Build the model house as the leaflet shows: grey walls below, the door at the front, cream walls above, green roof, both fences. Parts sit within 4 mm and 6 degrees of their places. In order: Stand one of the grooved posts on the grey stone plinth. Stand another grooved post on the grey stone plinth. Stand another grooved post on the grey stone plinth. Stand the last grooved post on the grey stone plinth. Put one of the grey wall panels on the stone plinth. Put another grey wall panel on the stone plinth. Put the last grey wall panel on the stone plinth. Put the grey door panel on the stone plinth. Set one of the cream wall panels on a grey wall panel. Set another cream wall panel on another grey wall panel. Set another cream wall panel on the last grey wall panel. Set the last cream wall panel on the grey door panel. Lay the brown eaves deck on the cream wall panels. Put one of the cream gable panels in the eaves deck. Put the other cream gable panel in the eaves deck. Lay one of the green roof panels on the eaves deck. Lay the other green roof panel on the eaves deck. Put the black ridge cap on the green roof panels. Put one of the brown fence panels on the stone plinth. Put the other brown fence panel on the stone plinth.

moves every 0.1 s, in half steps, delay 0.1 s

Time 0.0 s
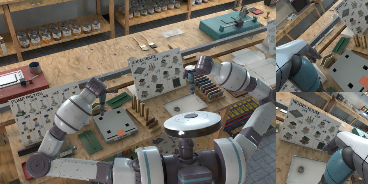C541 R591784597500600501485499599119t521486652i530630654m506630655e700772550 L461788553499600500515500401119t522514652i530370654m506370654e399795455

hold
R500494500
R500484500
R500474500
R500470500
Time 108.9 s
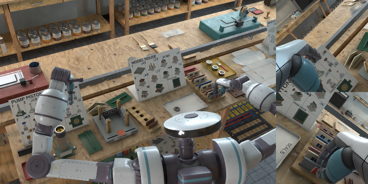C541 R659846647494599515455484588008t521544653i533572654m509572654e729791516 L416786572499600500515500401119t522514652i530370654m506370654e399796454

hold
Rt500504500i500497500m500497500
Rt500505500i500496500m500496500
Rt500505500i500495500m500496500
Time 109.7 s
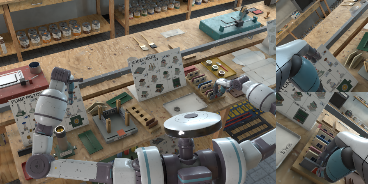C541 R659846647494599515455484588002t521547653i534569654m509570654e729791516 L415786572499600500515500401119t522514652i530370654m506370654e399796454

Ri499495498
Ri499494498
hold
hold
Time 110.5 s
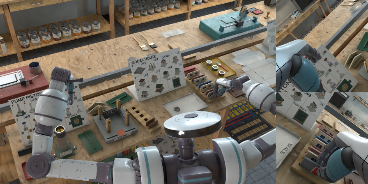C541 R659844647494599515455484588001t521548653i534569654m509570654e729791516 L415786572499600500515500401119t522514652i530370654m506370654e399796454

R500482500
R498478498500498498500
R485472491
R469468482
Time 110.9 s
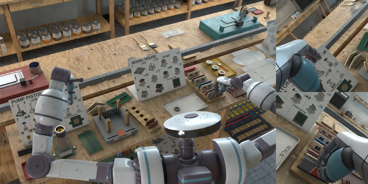C541 R658840646494599515454484587001t521548653i534569654m509570654e729790516 L416786572499600500515500401119t522514652i530370654m506370654e399796454

R448468470
R433470459498500500500
R418470452e498486504
R410472446e495480510
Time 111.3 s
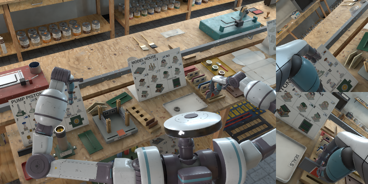C541 R644833638494599515454484587001t521548653i534569654m509570654e728788516 L415786572499600500515500401119t522514652i530370654m506370654e399796454

R404472443
R404474441498500498500
R404474441
R404476443
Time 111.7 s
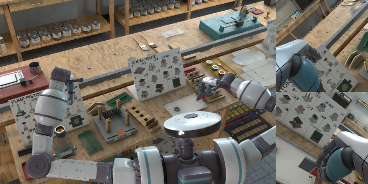C541 R624828626495599514454485587001t521548653i534569654m509570654e726786521 L415786572499600500515500401119t522514652i530370654m506370654e399796454

R404478443498500500500e477484538
R404478443e469478542
R402478445498498500500e463476549
R402480445e458478553
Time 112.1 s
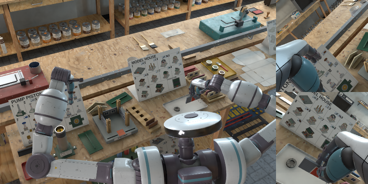C541 R603823614495599514454485588001t521548653i534569654m509570654e720782529 L416787572499600500515500401119t522514652i530370654m506370654e399796454

R400476449498498500500e452474557
R400478449
R398476451498500498500
R398478451e430470567
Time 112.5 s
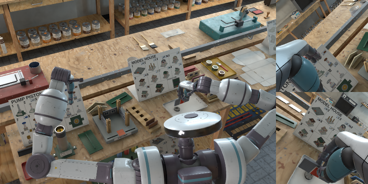C541 R582818603495599513454486588001t521548653i534569654m509570654e708777543 L416786572499600500515500401119t522514652i530370654m506370654e399796454

R396478453e422464566
R397478455e416466564
R397476457498500500500e408466563
R397478457t502512496m500494497e400460557
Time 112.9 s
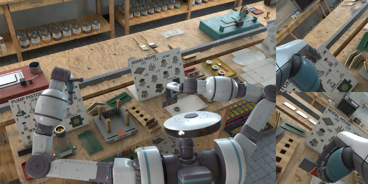C541 R560813594495599512454487588001t521548653i534569654m509570654e690769556 L415787572499600500515500401119t522514652i530370654m506370654e399796454

R395476459e397462553
R395478461e393464548
R395476463500498500500e391466542
R393478463e384466536
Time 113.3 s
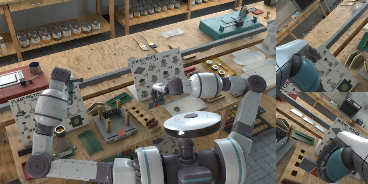C541 R537808585496599512453488588001t522548653i534569654m509569654e668761567 L415787572499600500515500401119t522514652i530370654m506370654e399796454

R393480463e384468530
R393480465498500500500e381468522
R393480465e381472516
R391484465e383478512
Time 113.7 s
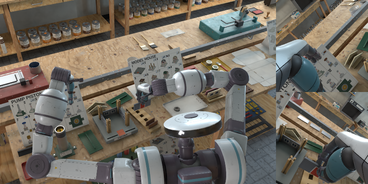C541 R514804578496599510453489588001t522548653i534569654m509569654e643754572 L415787572499600500515500401119t522514652i530370654m506370654e399796454

R391488465e380482506
R393494465500498500500e384482500
R404504469e398490497
R420514473e414500496
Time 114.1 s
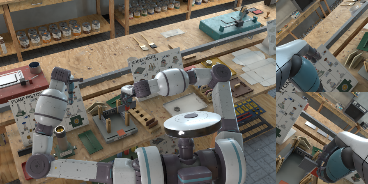C541 R492803571497599510453490587001t522548653i534569654m509569654e618751572 L415786572499600500515500401119t522514652i530370654m506370654e399796454

R445526482
R465532490
R486528497
R498518498
